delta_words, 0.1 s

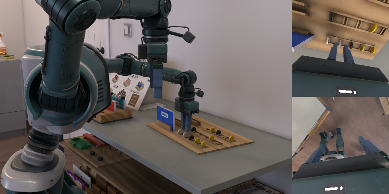R 25 207 967, 0 100 0, 6 0 -100, 110. L 165 492 1508, 0 100 1, 47 1 -88, 20. Base. Camera 546, 0 23 97, 100 0 0

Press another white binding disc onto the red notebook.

R right 0 L away 1 tipaway 0 B500500500
